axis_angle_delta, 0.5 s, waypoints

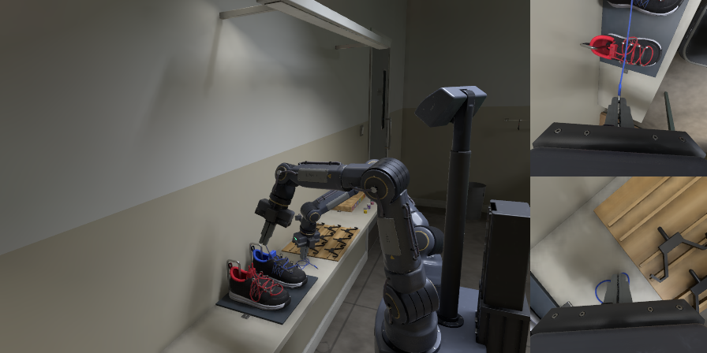R 545 -205 20, 22 -14 -97, -54 -84 0, 1. L 495 215 267, 32 23 -92, -94 -8 -34, 2. Base. Camera -37 1133 719, 48 -85 -23, -87 -48 -4

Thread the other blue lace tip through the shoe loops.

right position: -0.1 0.0 0.3; rotation: -0.65 -0.73 -0.20 0.3; gripper: 1.4
left position: 0.0 0.0 0.0; gripper: 0.0
base: 0.0 0.0 0.0
